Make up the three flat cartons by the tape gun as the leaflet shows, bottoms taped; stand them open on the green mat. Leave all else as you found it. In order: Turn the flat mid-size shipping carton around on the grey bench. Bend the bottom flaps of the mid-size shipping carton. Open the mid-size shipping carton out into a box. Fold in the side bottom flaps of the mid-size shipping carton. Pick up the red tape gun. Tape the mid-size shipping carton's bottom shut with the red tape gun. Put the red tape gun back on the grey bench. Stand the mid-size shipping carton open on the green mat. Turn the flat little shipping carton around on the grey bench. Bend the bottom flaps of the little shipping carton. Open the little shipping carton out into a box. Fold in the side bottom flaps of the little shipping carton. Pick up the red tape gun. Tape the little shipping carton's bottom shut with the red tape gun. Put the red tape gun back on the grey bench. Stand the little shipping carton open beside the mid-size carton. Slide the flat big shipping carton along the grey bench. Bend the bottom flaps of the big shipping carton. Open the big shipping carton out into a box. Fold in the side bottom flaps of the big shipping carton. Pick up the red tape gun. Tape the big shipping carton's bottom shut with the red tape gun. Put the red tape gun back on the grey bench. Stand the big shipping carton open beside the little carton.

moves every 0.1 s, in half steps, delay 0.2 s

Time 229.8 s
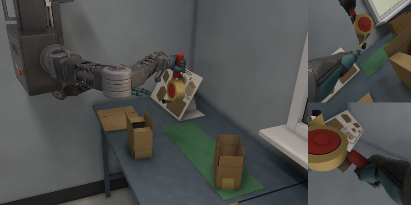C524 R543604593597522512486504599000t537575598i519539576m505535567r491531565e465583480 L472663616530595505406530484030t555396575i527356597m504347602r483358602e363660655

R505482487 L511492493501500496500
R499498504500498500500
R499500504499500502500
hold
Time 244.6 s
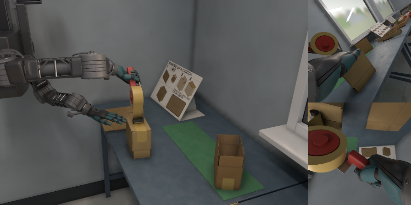C524 R483622609599484495516584552000t537575598i519539576m505535567r490531565e441580517 L442681569541591490412542522030t556396574i527356597m504347602r482355597e339662645

R481532563488500497500e483516579 L554502501t501501500
R483530559490500497500e482518571 L573504510
R486528549492500497500 L571510512t500501500
R489522537496500498500 L555518509t499500500
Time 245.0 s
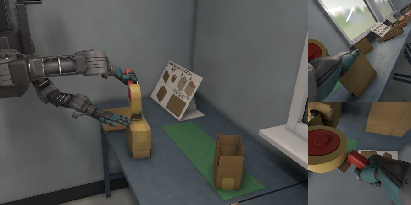C524 R479627623598480497519590540000t537575598i519539576m505535567r491531565e438583534 L449682567541591490412542522029t555396574i527356597m504347602r482355597e346661643

R492516525500500500500 L530526505t500499500
R495512516502500500500 L512532503t499499500
R495508514 L500532502t500499500r500501501
R492508519504500500500e493518515 L496532502i500502502m500501501r500501502
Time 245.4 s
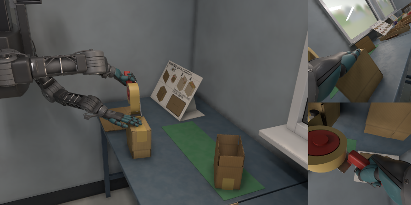C524 R477631631597478499521592533000t537575598i519539576m505535567r490531565e434586545 L461685569541591490412542522030t556396574i527356596m504346601r482355597e353658641

R492508523e493532513 L494528501m501504504r500501502
R490510527e491540515 Lt501501500m501505506r500505506
R490512525504500500500e489542517 Lt500500501i501504505m501505506r500504506
R492514519504500500500e491532511 L494518501i501505506r500505506
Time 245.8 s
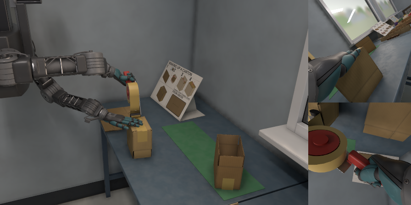C524 R476632635597477500522593530000t537575598i519539576m505535567r490531565e433589548 L462688569544589489414546522034t555396574i526352591m504342596r482351592e351659640

R498514502502500500500e498526498 Li501505507m501506507r500506507
R505504486e505518486 Li500506508r500506508
R508498477e510516475 Li500507509m500507508r500507509
R509500471e513512469 Li500508510m500507508r500509510
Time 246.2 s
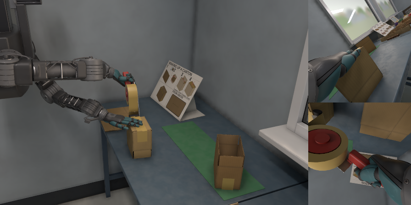C524 R474635639597477499522592531000t538575597i520540576m505535567r491531565e431596550 L462688569545589489414546522034t556396575i527352591m504342596r482351592e351660640

R508500473 Li500509510m500507508r500509510
R506498480 Lm500507509r499509510
Li499508509m500508509
Li498510510m499509510r499509509
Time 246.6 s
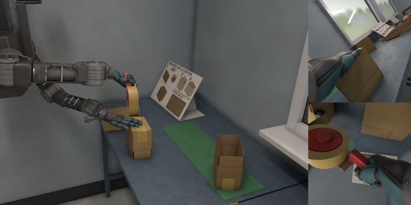C524 R476635634597478498522591534000t538576597i520540577m506535567r491530565e433598545 L462687569545589489414546522032t555396575i528354594m505344599r483353595e351659640

Li498510511m499510511
R502508494 Li498510510r498509509
R502520496492498499500 Li498510510
R500528498
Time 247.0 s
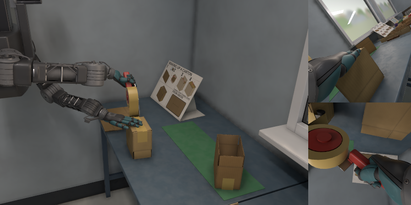C524 R476635634597478497522591535000t538576597i520540577m506535567r491530565e433598544 L463687569546588489415547522030t555396575i528356596m505346601r483355597e351659640

R500532498
R503522490494498501500
R506508478502498502500
R509486465514498505500 Li498509509
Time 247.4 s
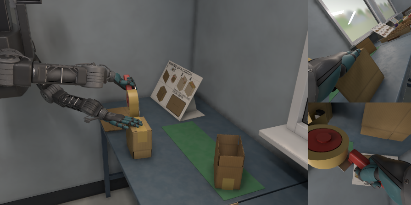C524 R476640634597478497522591536000t538576597i520540577m506535567r491530565e432601545 L463686569546588488415547522030t555396575i527357597m504347602r483356598e351659640

R512468451521498508500
R515458443527498510500 Lr498507507
R517460441529498511500
R517464439529500511500 Lm500508508
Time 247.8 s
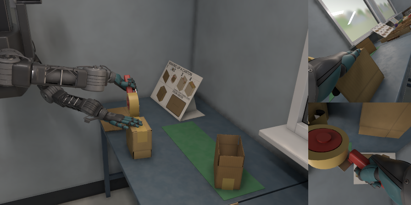C524 R477638628598483494518586548000t538576597i520540577m506535567r491530565e436601536 L463686569546588488415547523030t555396575i527357597m504347602r482356598e351659640

R515468439529500511500
R510478455522498506500e507488436 Lr499506507
R504488476e503492470
Re501496492
